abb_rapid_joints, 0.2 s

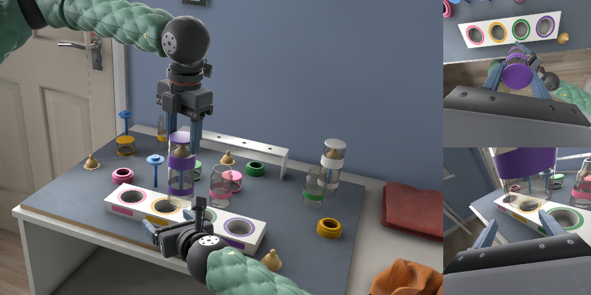R joints 87 56 -108 135 -16 -7 -89, 572 0 74, 26 94 -22, 96 -27 0, 86. L joints 113 30 -92 116 -68 90 -89, 596 -19 269, -1 0 -100, 9 -100 0, 55. Torso joints 487. Base. Camera 64 -633 675, 65 61 -45, 71 -70 6
T_ROB_R: MoveAbsJ [86.6,55.6,-107.5,135.0,-16.0,-7.1,-88.6], vmax, fine, tool0;
T_ROB_R: g_MoveTo 86.2;
T_ROB_L: MoveAbsJ [113.3,29.7,-91.9,116.1,-67.7,89.8,-88.9], vmax, fine, tool0;
T_ROB_L: g_MoveTo 54.8;
Set_torso [487.5];
Set_base [0.0,0.0,0.0];

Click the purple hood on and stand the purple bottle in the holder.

T_ROB_R: MoveAbsJ [86.6,55.5,-107.5,134.9,-16.0,-7.1,-88.6], vmax, fine, tool0;
T_ROB_L: MoveAbsJ [113.6,25.6,-92.9,108.8,-67.9,89.8,-84.7], vmax, fine, tool0;
T_ROB_L: g_MoveTo 45.0;
